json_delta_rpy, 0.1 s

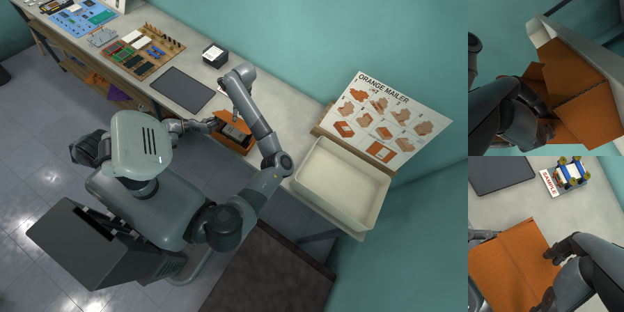R 546 16 988, -49 -26 -83, 79 27 -55, 90, tips 17 -7 124, 28 99 126, 6 100 125, -17 100 121. L 522 113 899, 99 -12 -9, 11 99 -10, 0, tips 17 -40 122, 24 -55 123, 6 -56 124, -13 -56 122. Base. Camera 4 -237 1775, 41 17 -89, 55 -83 10

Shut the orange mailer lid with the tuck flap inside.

{"right": {"position": {"x": -0.8, "y": 1.2, "z": -3.4}, "rotation": {"roll": 0.3, "pitch": -0.4, "yaw": -0.6}, "grip": 1.00, "thumb": {"thumb_x": -0.1, "thumb_y": -1.1, "thumb_z": -0.1}, "middle": {"middle_x": 0.0, "middle_y": 1.1, "middle_z": 0.0}, "ring": {"ring_x": -0.1, "ring_y": 1.1, "ring_z": 0.0}}}
